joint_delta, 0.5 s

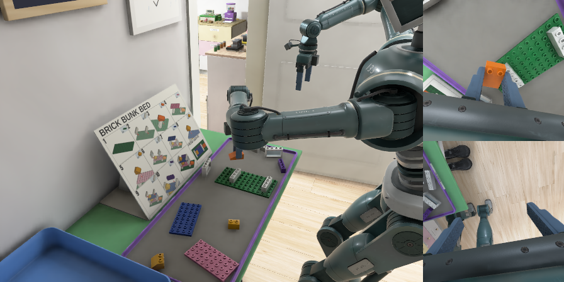R joints -29 129 30 120 118 -69 44, 380 -276 229, 0 0 -100, 0 -100 0, 110. L joints 81 30 -92 93 -97 85 -78, 475 113 82, -2 0 -100, -64 77 1, 30. Torso joints 391. Base. Camera 54 998 675, 45 -75 -49, -86 -51 -1

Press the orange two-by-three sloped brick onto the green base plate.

R502500501499502497499500 L516525475498512483263490 T498 B500500500
